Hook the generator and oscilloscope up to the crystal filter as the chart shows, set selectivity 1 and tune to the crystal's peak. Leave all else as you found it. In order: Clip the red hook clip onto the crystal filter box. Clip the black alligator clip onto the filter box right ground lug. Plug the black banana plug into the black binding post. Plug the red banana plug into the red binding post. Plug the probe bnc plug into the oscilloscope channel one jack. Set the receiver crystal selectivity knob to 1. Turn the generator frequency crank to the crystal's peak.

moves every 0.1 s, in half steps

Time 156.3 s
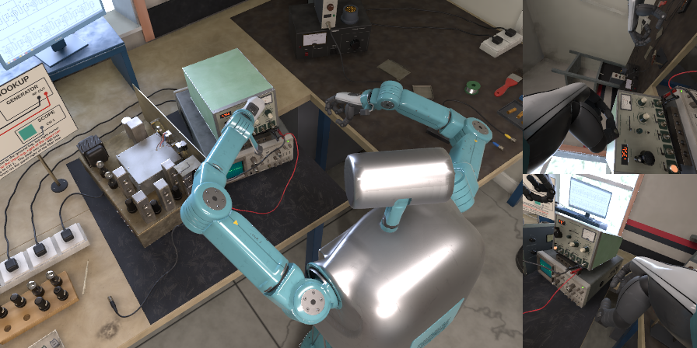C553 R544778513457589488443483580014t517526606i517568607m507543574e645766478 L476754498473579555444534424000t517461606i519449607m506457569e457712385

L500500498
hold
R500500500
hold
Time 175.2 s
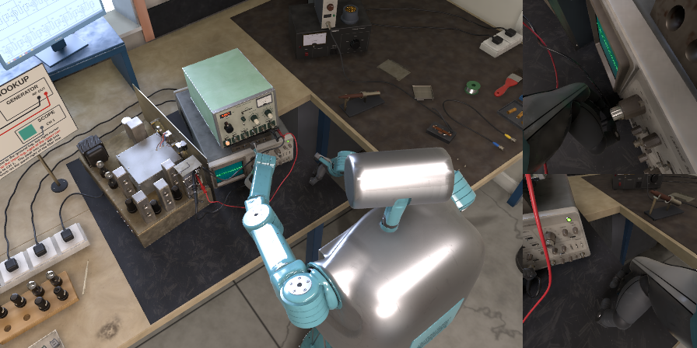C553 R528835494439578487527535590014t517526606i517568607m507543574e622802465 L482842502532571563569437536000t516465607i518444609m506455563e486775410

Lt501506498i499489498m500501507
Lt500509500i498488499
Lt500509501i498489501m500500506
Li499496500
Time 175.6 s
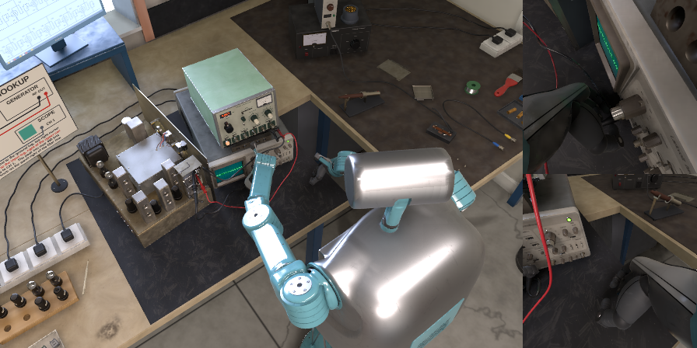C553 R528835494439578487527535590014t517526606i517568607m507543574e622802465 L482842502532570563569437535015t517474606i517431607m506457573e486775410

Lt500501500
Li500500501
hold
Li500500501
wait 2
R502488504502496500500 L499494492
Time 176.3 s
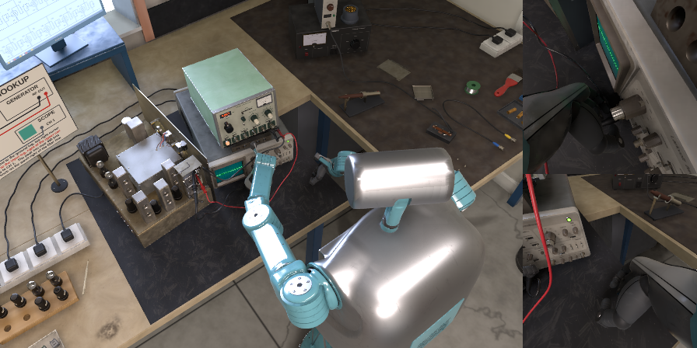C553 R528834494439578487526535590014t517526606i517568607m507543574e622802465 L482842502532571563569437536015t517474606i517432608m506457574e486775410

R506476506506492500500 L499488482
R511462509510486499500e520476519 L497482460
R513452513512482499500e524468524 L499476438
R513446513512480499500 L503478415
